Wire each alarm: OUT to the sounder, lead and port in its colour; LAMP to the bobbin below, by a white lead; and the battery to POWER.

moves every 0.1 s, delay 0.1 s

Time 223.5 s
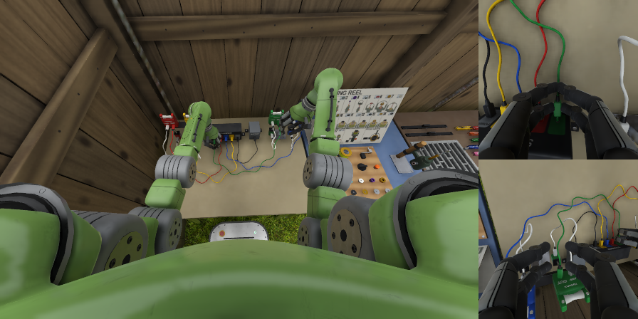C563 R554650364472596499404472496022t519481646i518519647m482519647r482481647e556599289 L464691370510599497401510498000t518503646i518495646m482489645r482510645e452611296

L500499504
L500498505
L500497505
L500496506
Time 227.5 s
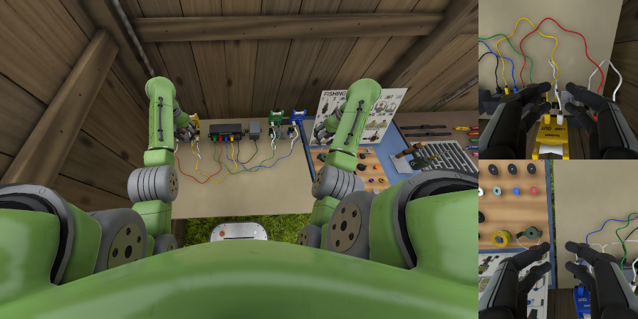C563 R593650350498600501400498496022t519481646i518519647m482519647r482481647e563602281 L433652356504600502400504497022t518519647i518481647m482481647r482519647e443601279

R501500498 L451491472500500503500
L454492473500499503500
L458495475
L467497480500500502500
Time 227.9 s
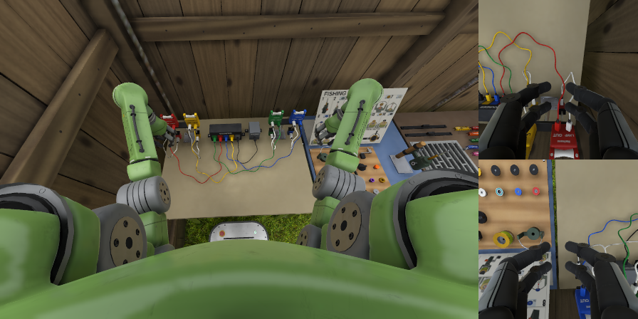C563 R594650349498600500400498496022t519481646i518519647m482519647r482481647e563602281 L413649345501600503400501497022t518519647i518481647m482481647r482519647e439602272

L476499486
L487500492
hold
hold
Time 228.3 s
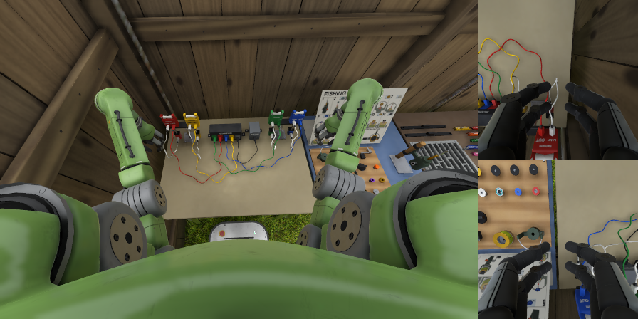C563 R594650350498600500400498496022t519481646i518519647m482519647r482481647e563602281 L407649342499600503400499497022t518519647i518481647m482481647r482519647e437602271

hold
L500499499
hold
R500500500 L499500500
hold
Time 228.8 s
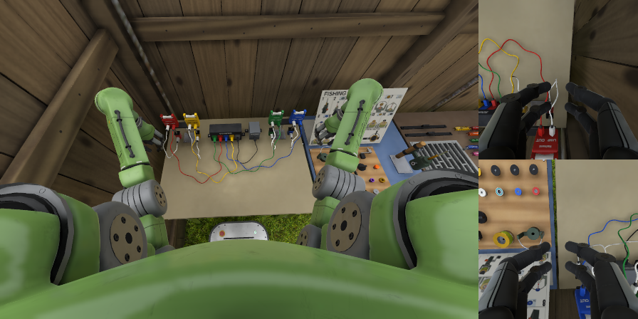C563 R594650350498600500400498496022t519481646i518519647m482519647r482481647e563602281 L407649342499600503400499497022t518519647i518481647m482481647r482519647e437602271

L500500500
hold
hold
hold
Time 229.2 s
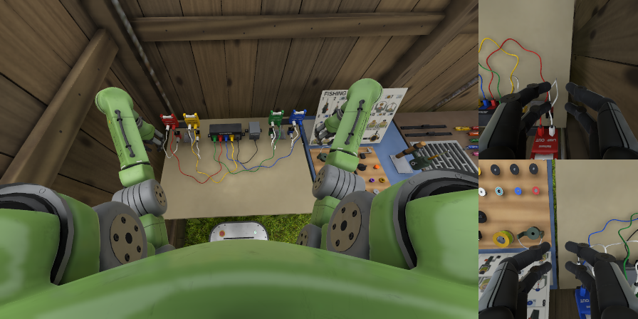C563 R594650350498600500400498496022t519481646i518519647m482519647r482481647e563602281 L407649342499600502400499497022t518519647i518481647m482481647r482519647e437602271

hold
hold
hold
hold
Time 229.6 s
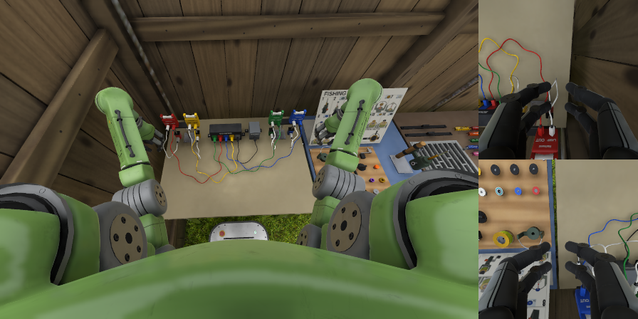C563 R594650350498600500400498496022t519481646i518519647m482519647r482481647e563602281 L407649342499600503400499497022t518519647i518481647m482481647r482519647e437602271

hold
hold
hold
hold
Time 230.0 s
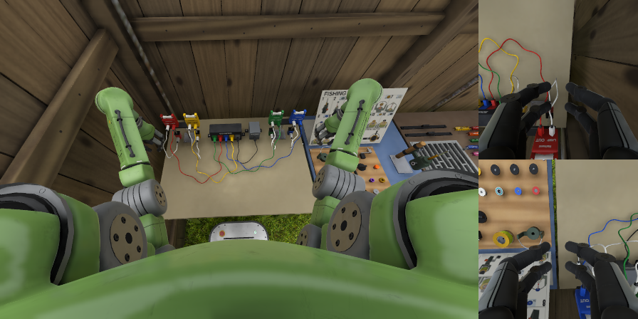C563 R594650350498600500400498496022t519481646i518519647m482519647r482481647e563602281 L407649342499600502400499497022t518519647i518481647m482481647r482519647e437602271

done
